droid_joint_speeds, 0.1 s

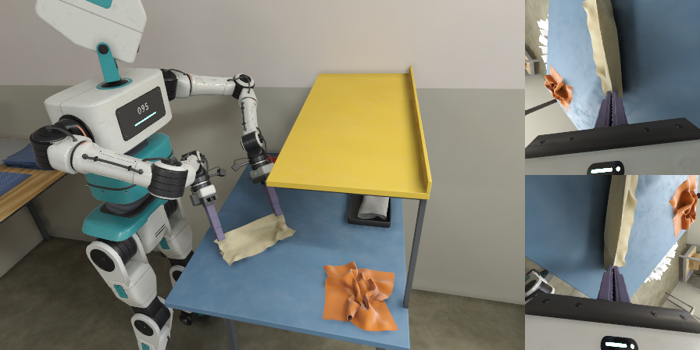R joints 78 -4 -116 106 56 -102 67, 352 -32 56, 44 -35 -83, 64 -52 56, 2. L joints 68 53 -99 112 46 -42 -52, 487 138 56, 43 -35 -83, -65 52 -56, 2. Torso joints 409. Base. Camera 887 -815 841, -36 77 -52, 92 37 -9

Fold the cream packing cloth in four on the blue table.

[-0.24, -0.29, -0.15, -0.23, -0.10, -0.08, 0.17, 1.00, -0.28, 0.22, -0.02, 0.09, -0.41, 0.25, 0.14, 1.00, 0.000, 0.000, 0.000, 0.00]
